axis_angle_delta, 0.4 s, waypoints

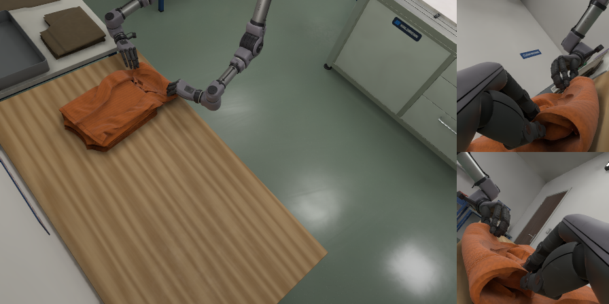R 514 -118 54, 26 70 -67, 23 63 74, 0, tips 15 37 125, 21 52 126, 5 51 127, -11 47 121, -28 48 110. L 502 108 56, 26 -70 -67, -23 63 -75, 0, tips 15 -36 125, 21 -52 126, 5 -51 126, -11 -47 121, -28 -48 110. Base. Camera 1352 894 1362, -50 -24 -84, -63 76 16

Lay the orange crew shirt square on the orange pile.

right position: -0.5 -0.2 2.6; rotation: 0.02 -1.00 0.00 6.3; gripper: 0.1; thumb: 0.4 3.3 -1.6; index: -0.2 -1.9 -0.9; middle: 0.0 -1.3 -0.7; ring: 0.0 0.0 0.0; little: 0.0 0.1 0.0
left position: -0.3 0.2 2.6; rotation: 0.02 -1.00 0.00 6.5; gripper: 0.0; thumb: 0.4 -3.1 -1.4; index: -0.2 1.8 -0.8; middle: 0.0 1.0 -0.5; ring: 0.0 0.0 0.0; little: 0.0 0.0 0.0
base: 0.0 0.0 0.0
